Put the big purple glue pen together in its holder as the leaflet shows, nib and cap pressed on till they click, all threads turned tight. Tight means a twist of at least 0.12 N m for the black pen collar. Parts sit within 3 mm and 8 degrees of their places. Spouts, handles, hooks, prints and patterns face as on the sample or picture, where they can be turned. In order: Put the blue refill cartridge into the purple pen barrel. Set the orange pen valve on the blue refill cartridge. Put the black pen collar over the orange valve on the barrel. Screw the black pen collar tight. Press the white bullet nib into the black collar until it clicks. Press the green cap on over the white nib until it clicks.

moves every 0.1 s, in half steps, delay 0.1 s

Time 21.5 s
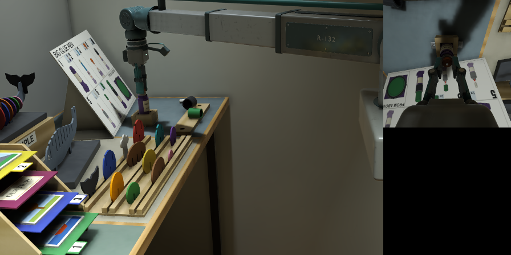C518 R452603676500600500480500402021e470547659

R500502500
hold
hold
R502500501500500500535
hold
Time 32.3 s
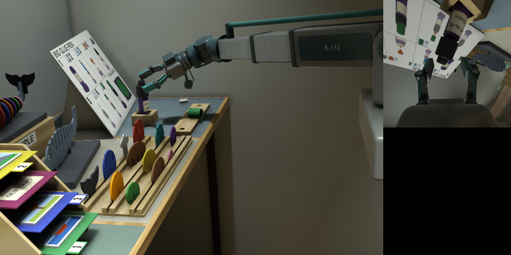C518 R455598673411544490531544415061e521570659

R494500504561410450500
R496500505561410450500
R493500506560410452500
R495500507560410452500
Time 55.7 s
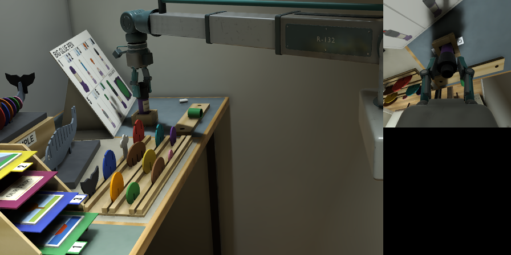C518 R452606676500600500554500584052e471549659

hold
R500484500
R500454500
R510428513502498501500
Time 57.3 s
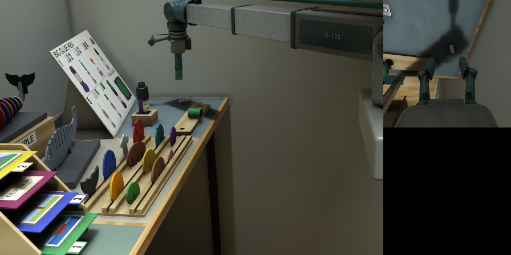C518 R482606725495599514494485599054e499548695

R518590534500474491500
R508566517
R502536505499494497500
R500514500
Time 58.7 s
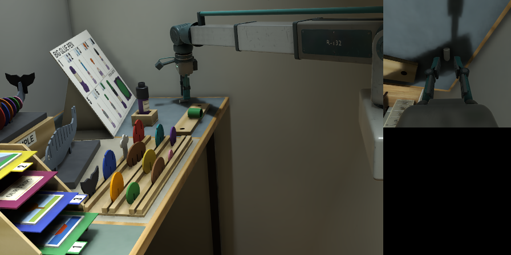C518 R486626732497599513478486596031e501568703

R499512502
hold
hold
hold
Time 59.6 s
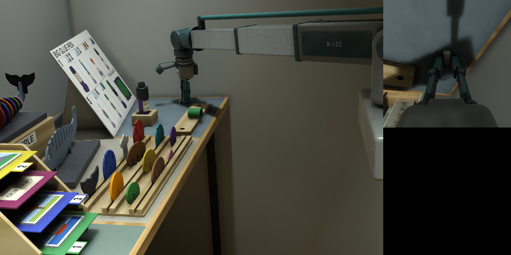C518 R486629732496599513478486596016e501571703

hold
hold
hold
R498472499
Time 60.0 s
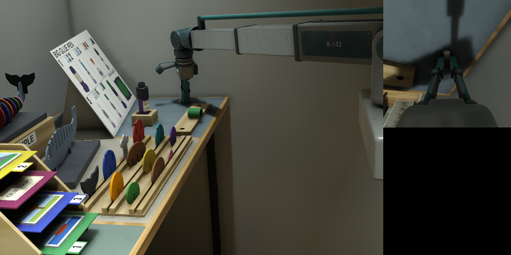C518 R486629732496599513478486596012e501571703

R496442494
R488406477
R477388457500498500500
R464388434500494500500
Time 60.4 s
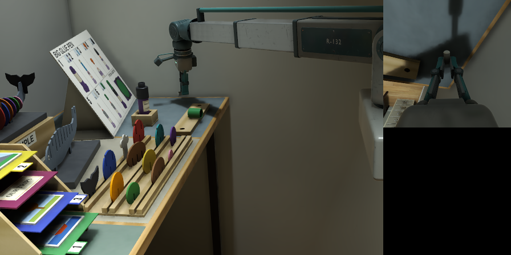C518 R485619730496599513478486596012e501564702

R455400419497484503500
R456424422491454511500
R459448429486420522500
R464464443486396531500
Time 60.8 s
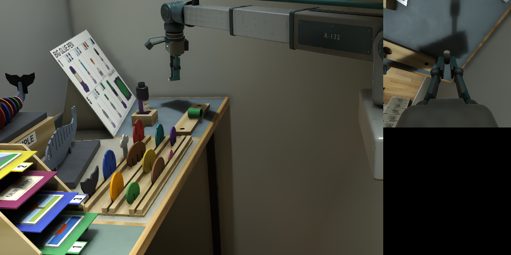C518 R477603717492599510463488592012e497548692

R470474450489386539500
R471478452496386544500
R474478456501388548500
R475480458507390553500
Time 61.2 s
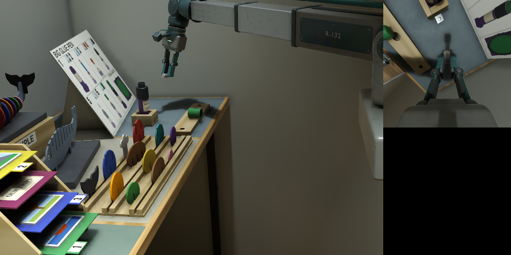C518 R472598709470595492418478554012e503545692

R476480461513392560500
R476482461519396565500
R476482459524402570500
R478482462531408575500
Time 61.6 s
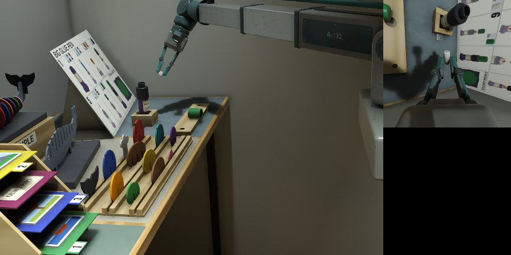C518 R468595702450582473415447497012e509548696

R478482462534414581500
R478482462539418585500
R478484462542424588500
R478482462547432591500
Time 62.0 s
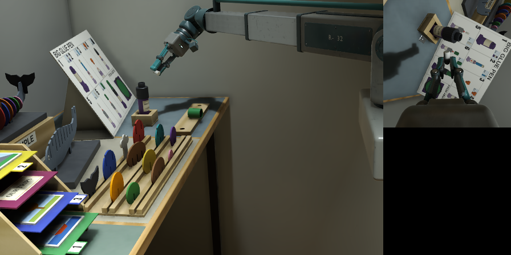C518 R464592695434561457460423450012e514556698

R478482460550440594500
R476484459553448598500
R475484456554454600500
R473488453555462603500
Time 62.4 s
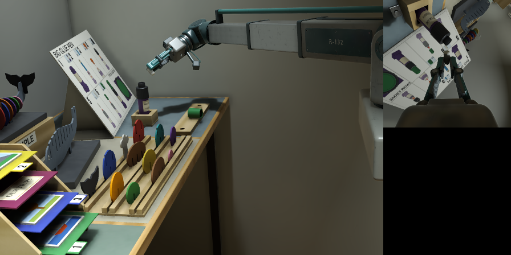C518 R460589688424536446523437426012e516566698

R472490450553470602500
R476506455547480593500
R481516463537488575500
R488520477524494550500
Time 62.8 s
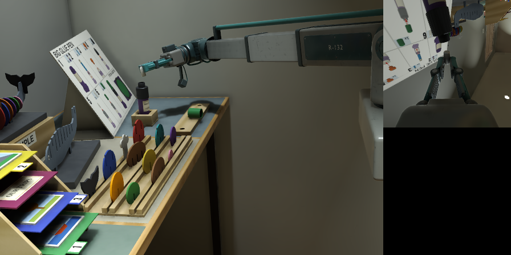C518 R456589680421508439559484421012e514579694

hold
hold
hold
hold
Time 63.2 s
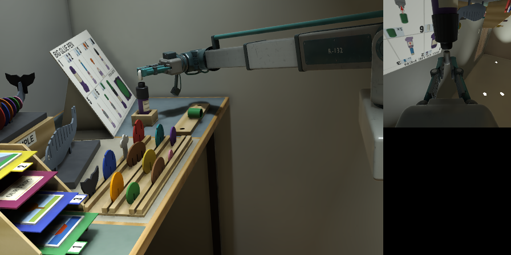C518 R455591678421500438562500421013e512586693

R500506500501500498500
R502514501
R502522501
R502526501
R500526500
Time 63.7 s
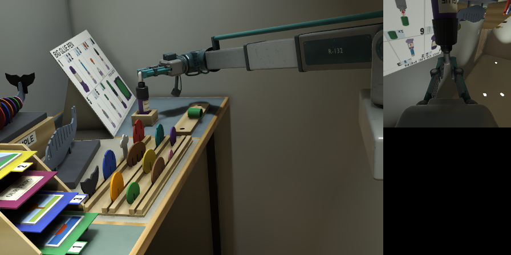C518 R455592678421500438562500421013e513588693

R500524500
R500524500
R500524500501500498500
R498530499
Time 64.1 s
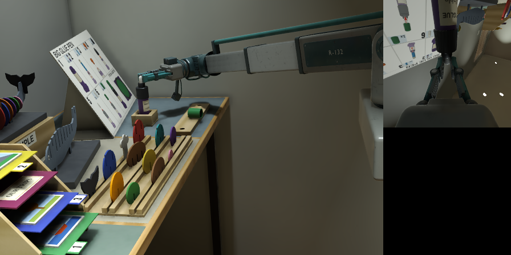C518 R455595678421499438562501421013e513591693

R498534499
hold
hold
R498524499
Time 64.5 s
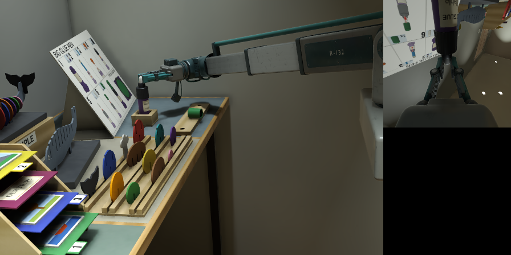C518 R455596678421497439561501421014e512593693

R500514500
R500506500
R500500500
hold
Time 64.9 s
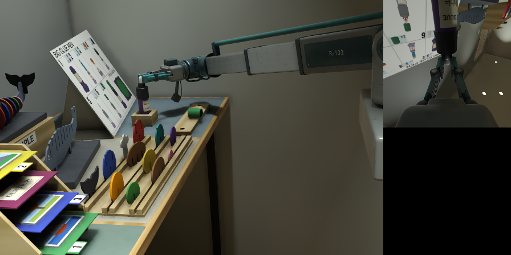C518 R455596678421498438562501421013e512592693

R500500500
hold
hold
R500500500501500498535
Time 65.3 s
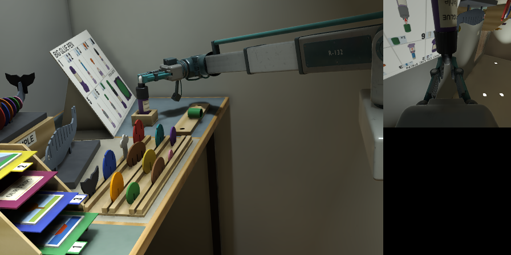C518 R455596678421500438562500421013e512591693

hold
hold
hold
hold
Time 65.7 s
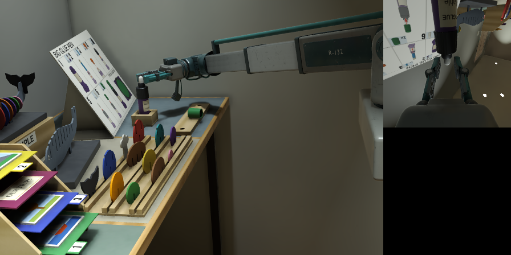C518 R455596678421501438562500421037e512591693

hold
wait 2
R511500509499500497500
R531500524500502496500
R549504533503506477500
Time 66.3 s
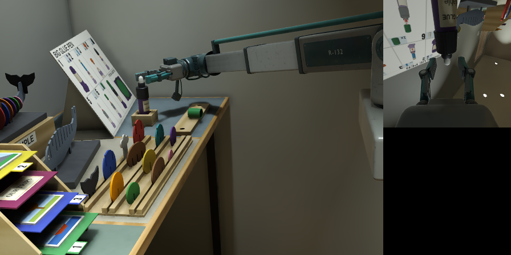C518 R455596678421501438562500421049e513590693

R560510528508516451500
R559516515512522424500
R555520500513528412500
R550524491515530406500
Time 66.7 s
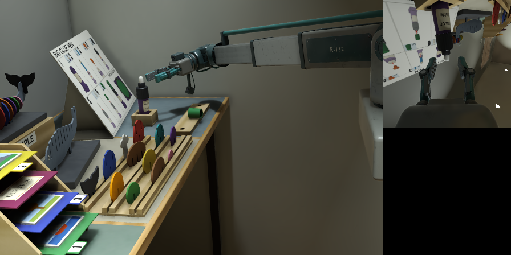C518 R464597683420521444555489417049e521581693

R545524487515530406500
R542522484515528406500
R540522483515528406500
R539522482516530404500
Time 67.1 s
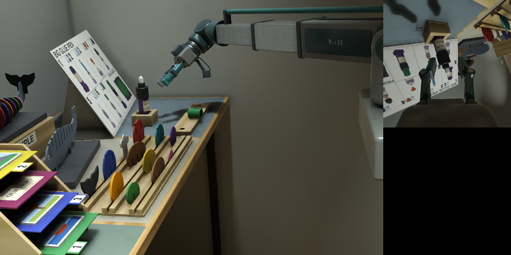C518 R472601681436565460530473409049e521563683

R539522480516530404500
R539522480516530404500
R540522478516528404500
R542526479514528403500
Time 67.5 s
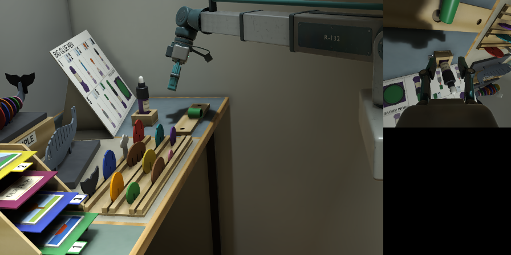C518 R478605678475593475498473404049e508552672

R543530477514528403500
R541536481512526413500
R536542483511522431500
R527538488508514451500
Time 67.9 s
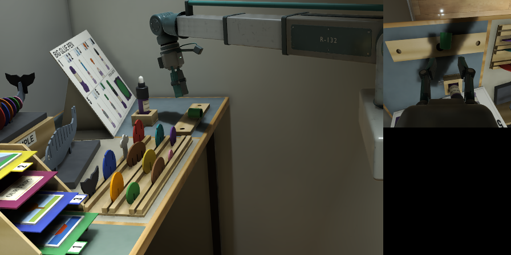C518 R485610674523596483472490405049e489555665

R517524492
hold
hold
hold
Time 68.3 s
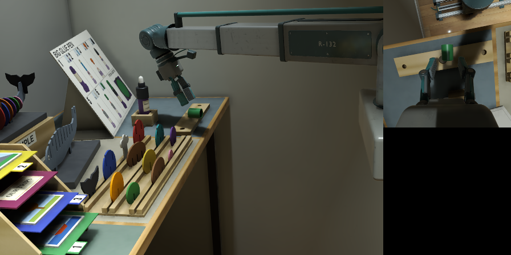C518 R489614673542589485465500406049e482562664

R500500500498500499500
hold
hold
R508514497
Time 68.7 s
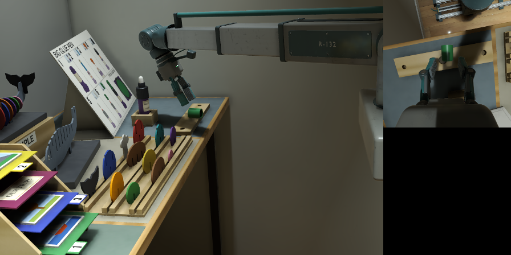C518 R489614673542589484465500406049e482562664

R513528495
R518538493
R519540491
R519540491
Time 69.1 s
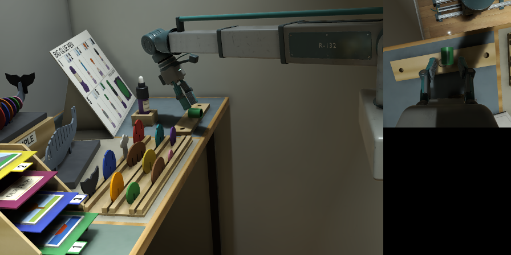C518 R491619672542589484465500406049e484565663

R518538493
R515530496
R511522496
R505512498
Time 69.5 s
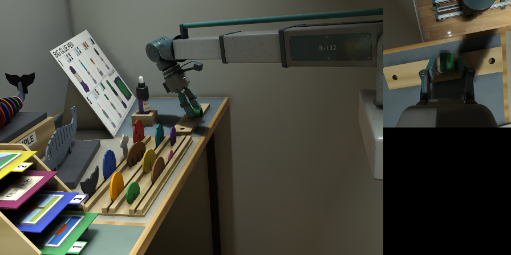C518 R494625671542589484465500406049e487571662

hold
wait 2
R500500500500500500460
R500500500500500500460
R500500500500500500460
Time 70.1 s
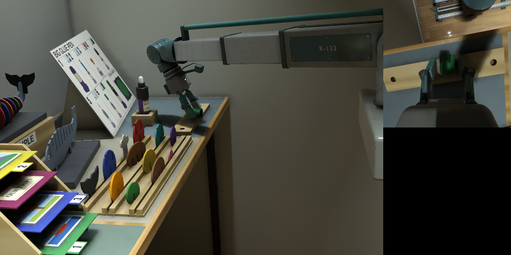C518 R494626670542589484465500406049e487572662

R500500500500500500460
R500500500500500500463
hold
hold
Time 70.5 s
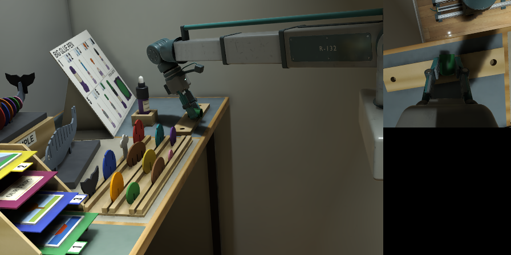C518 R494626670542589484465500406031e487572662

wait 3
R498474499504502506500
R496446500509504515500
R486414502520508535500
R474400504530510550500
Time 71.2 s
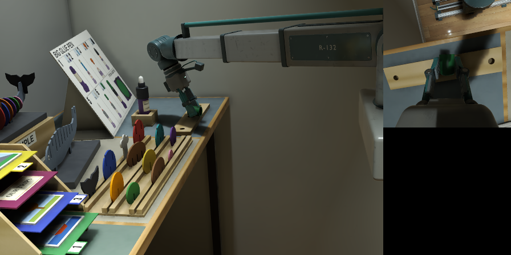C518 R494622671540591485464501407031e489568661

R458398506539514565500
R447404507543516571500
R437416509544516574500
R430424511546516575500
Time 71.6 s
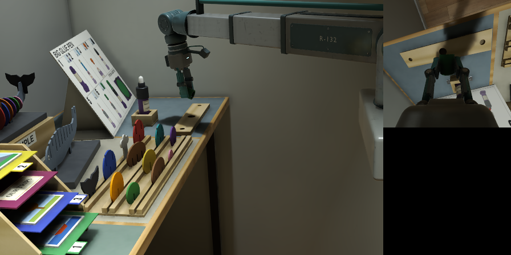C518 R488606671508600502456505410031e501549652

R423434510546516575500
R419438510546516575500
R415442510546516575500
R409444513547516573500
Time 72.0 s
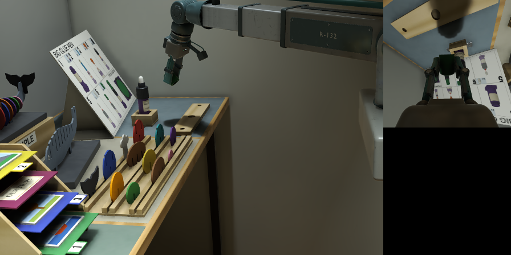C518 R476594673468590528445507416031e511544639

R403446512546514570500
R402454509542514564500
R418482508532510551500
R441506505521506536500
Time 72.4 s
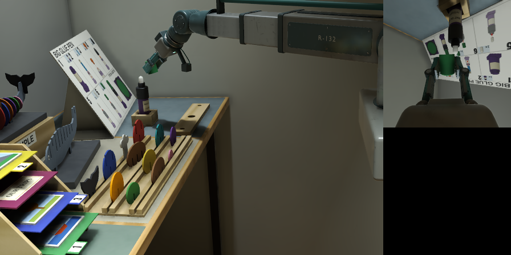C518 R461585675441561552436503423031e512550628

R469516502511502520500
R487512501
hold
hold
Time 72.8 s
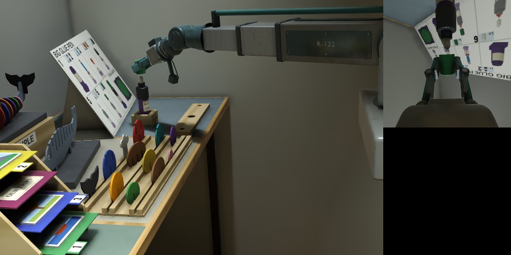C518 R453586676433546559434500425031e509558625

hold
hold
R497506501
R497514501502502501500
R497528501
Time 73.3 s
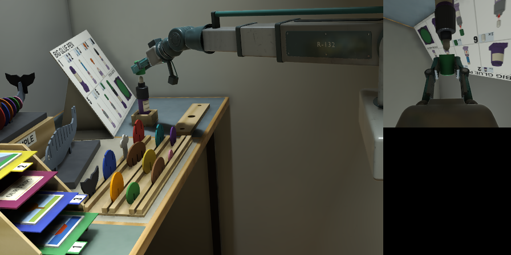C518 R453586676433546559434500425031e509559625

R499540502
R500546500
R500548500
R500540500
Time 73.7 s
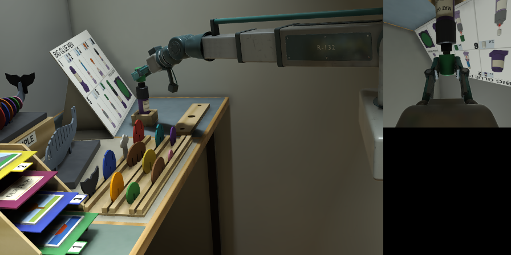C518 R453593676434545560433500426031e509564625

R500538500
R497546503
R494548504
R497538503
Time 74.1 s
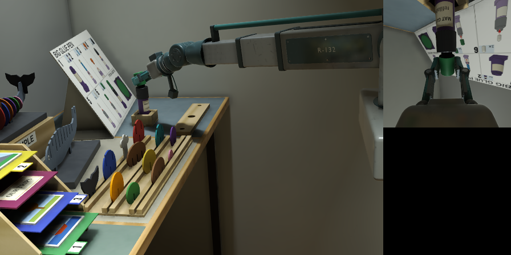C518 R452596676433543560433500426032e509569625

R496542505
R496540505
hold
hold
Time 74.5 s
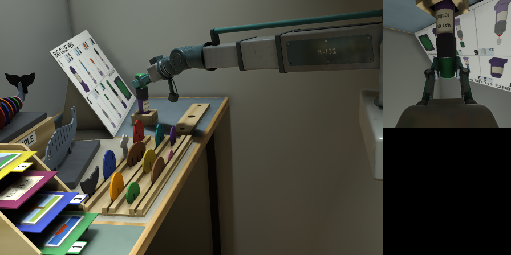C518 R453599676433542561433500426031e509571625

hold
hold
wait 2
R497514503
R500504500
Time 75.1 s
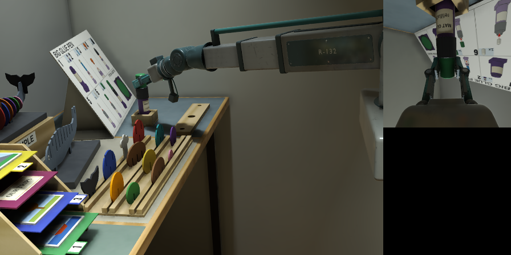C518 R453599676432542561433500426031e509572625

R500502500
hold
hold
R500504500498500499535
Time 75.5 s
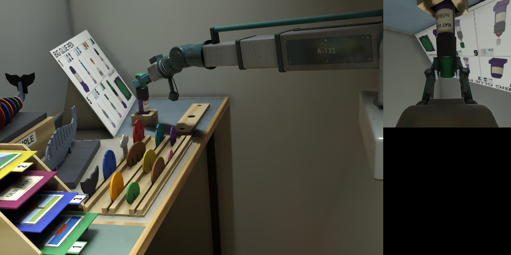C518 R453598676433544560433500426031e509570625

hold
hold
hold
hold
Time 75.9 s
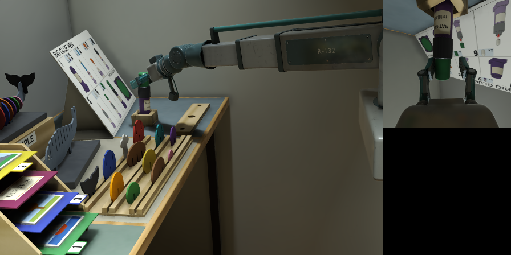C518 R453599676433545560433500426059e509570625

hold
R503496497
R521486481
R544470460
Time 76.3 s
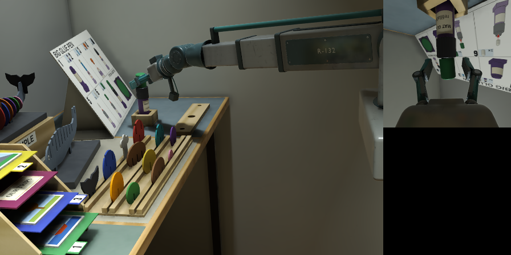C518 R453598676433545560433500426066e509570625

R569454437
R581444424
R577450429
R562460444
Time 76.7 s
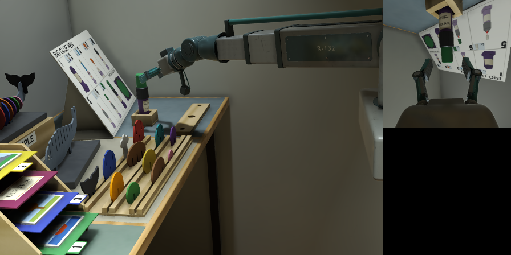C518 R464591665433545560433500426066e518564616

R536476468
hold
R504498495
hold
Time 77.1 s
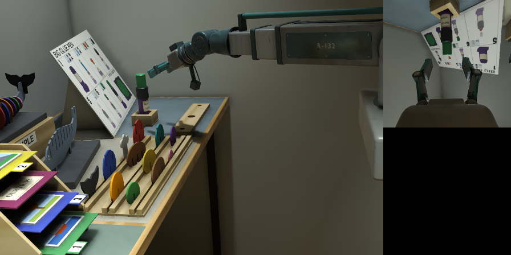C518 R470587660433545560433500426066e526560609

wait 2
R485500515486498483460
R467500529471498467460
R455498542456500450460
R455498543447500442500
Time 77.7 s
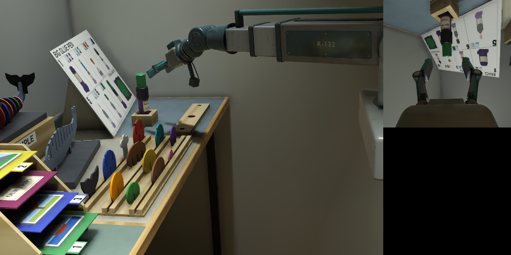C518 R468587662437553556434500425065e523556613

R458496541442500437460
R460496537441500435460
R460496537441500435469
R460494537443500436500
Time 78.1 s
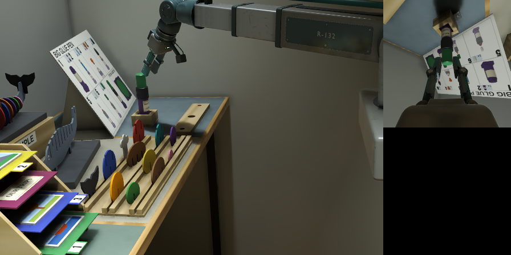C518 R461587669461586534434499425026e501540632

R460492537449500443500
R462492536457500453500
R473496525472500468500
R485498513
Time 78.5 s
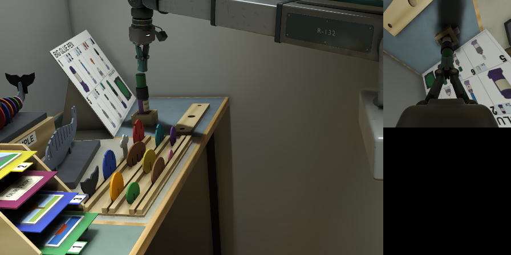C518 R455586674490599509433500425000e476532655

hold
hold
hold
hold
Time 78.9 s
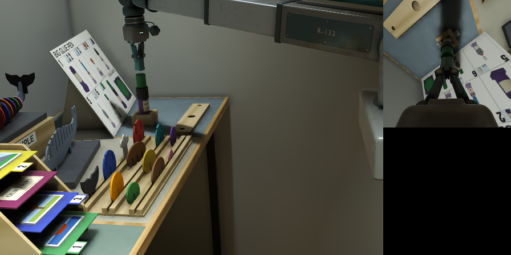C518 R452585677500600500433500425000e470531660

hold
R501510498
R501520498
R501526498
R500524500
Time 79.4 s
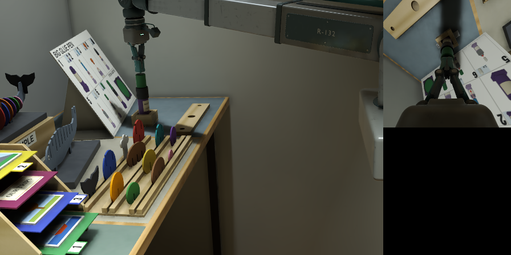C518 R452587676500600500433500425000e471532660

R500522500
R500524500
R500532500
R500536500
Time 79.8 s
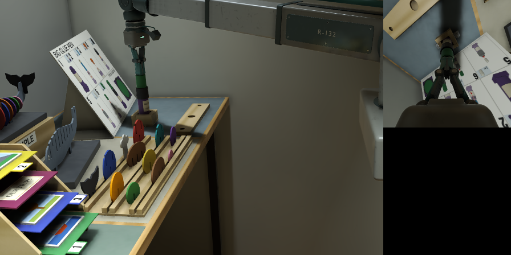C518 R452589676500600500433500425000e471534659

R500538500
R500536500
R500528500
R500518500
R500506500
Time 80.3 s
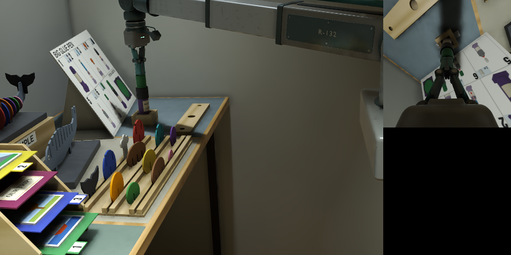C518 R452589676499600501433500425000e471535660

R500492500
R500478500
R500468500
R500470500
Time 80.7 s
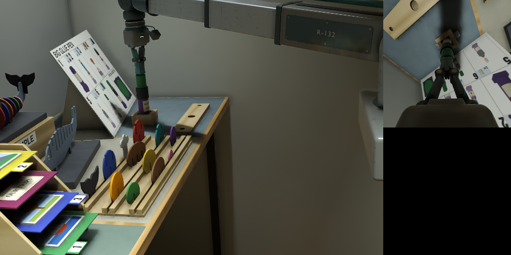C518 R452588676500600500433500425000e471533659

hold
hold
hold
hold
